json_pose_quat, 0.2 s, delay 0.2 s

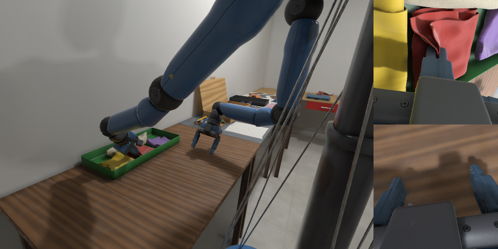R 388 -153 45, 4 62 -79, 100 0 5, 92. L 631 53 31, 12 -63 -77, -7 -78 63, 3. Base. Camera -2 626 456, 50 -80 -32, -84 -54 4
{"right": {"position": [0.388, -0.153, 0.045], "rotation": [0.212, -0.662, -0.674, -0.249], "gripper": 0.092}, "left": {"position": [0.631, 0.053, 0.031], "rotation": [0.334, 0.940, -0.015, 0.067], "gripper": 0.003}, "base": [0.000, 0.000, 0.000]}

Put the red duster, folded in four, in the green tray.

{"left": {"position": [0.632, 0.054, 0.036], "rotation": [0.333, 0.940, -0.017, 0.070], "gripper": 0.018}}
